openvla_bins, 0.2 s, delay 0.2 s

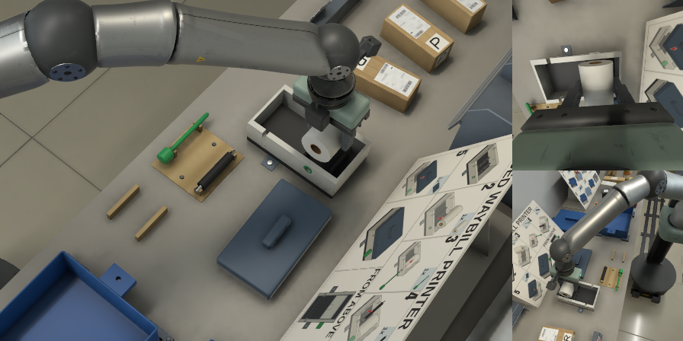R 118 -62 1361, 6 45 89, 78 53 -32, 55. Base. Camera 1245, 5 -49 -87

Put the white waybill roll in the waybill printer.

128 135 140 128 128 128 105 128 128 128
